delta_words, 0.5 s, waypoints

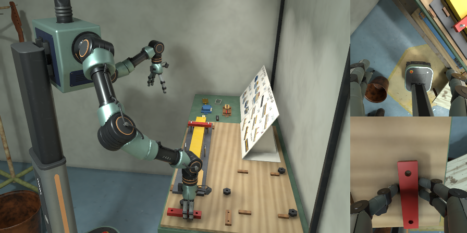R 54 904 1032, 0 100 0, -15 0 -99, 35, tips 0 -27 146, 12 25 146, -12 25 146. L -106 658 1811, 0 100 0, 59 0 -81, 126, tips 0 75 145, 12 -74 147, -12 -74 147. Base. Camera 936, 0 42 91, 100 0 0

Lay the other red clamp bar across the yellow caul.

R left 1 down 2 near 1 tipaway 0 close 23t500513497i500490498m500491498 L right 0 B500500500
